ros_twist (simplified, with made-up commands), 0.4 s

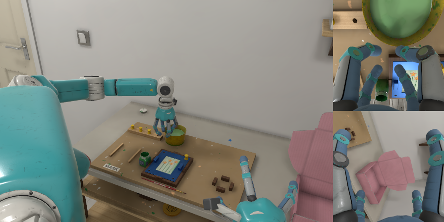R 438 -284 361, 59 78 -22, 78 -48 40, 126, tips 0 -73 123, 72 0 123, 0 72 123, -72 0 123. L 538 363 98, 0 1 -100, 100 -10 0, 33, tips 0 23 123, 23 0 123, 0 -23 123, -23 0 123. Base. Camera 104 -590 771, 37 80 -48, 91 -41 1

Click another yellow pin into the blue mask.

right_twist: {linear: {x: 0.000, y: 0.000, z: 0.000}, angular: {x: 0.00, y: 0.00, z: 0.00}}
right_gripper: {position: 0.126}
right_thumb: {thumb_x: 0.000, thumb_y: 0.000, thumb_z: 0.000}
right_index: {index_x: 0.000, index_y: 0.000, index_z: 0.000}
right_middle: {middle_x: 0.000, middle_y: 0.000, middle_z: 0.000}
right_ring: {ring_x: 0.000, ring_y: 0.000, ring_z: 0.000}
left_twist: {linear: {x: -0.057, y: 0.205, z: -0.010}, angular: {x: 0.00, y: 0.00, z: 0.00}}
left_gripper: {position: 0.033}
left_thumb: {thumb_x: 0.000, thumb_y: 0.000, thumb_z: 0.000}
left_index: {index_x: 0.000, index_y: 0.000, index_z: 0.000}
left_middle: {middle_x: 0.000, middle_y: 0.000, middle_z: 0.000}
left_ring: {ring_x: 0.000, ring_y: 0.000, ring_z: 0.000}
cmd_vel: {linear: {x: 0.000, y: 0.000}, angular: {z: 0.000}}
